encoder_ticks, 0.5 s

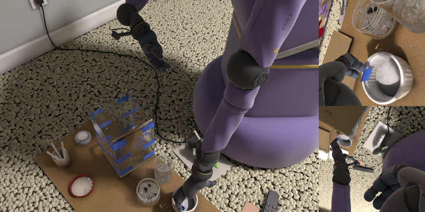R joints 67 3 -81 59 112 -66 98, 437 134 433, -51 85 16, -34 -3 -94, 30, tips 17 17 106, 26 63 107, 7 63 107. L joints 32 7 25 13 93 12 -103, 319 415 82, -42 18 -89, -85 -43 32, 83, tips 17 31 90, 26 -113 92, 7 -113 92. Torso joints 17. Camera 457 747 942, -1 -65 -76, -100 2 0
2809,2082,1129,2723,3322,1300,3166,30,17,17,106,26,63,107,7,63,107,2412,2130,2331,2198,3110,2187,876,83,17,31,90,26,-113,92,7,-113,92,17

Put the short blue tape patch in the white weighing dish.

2809,2083,1129,2725,3321,1300,3167,30,17,18,106,26,63,107,7,64,107,2415,2129,2350,2192,3020,2192,875,83,17,32,90,26,-114,92,7,-113,92,16
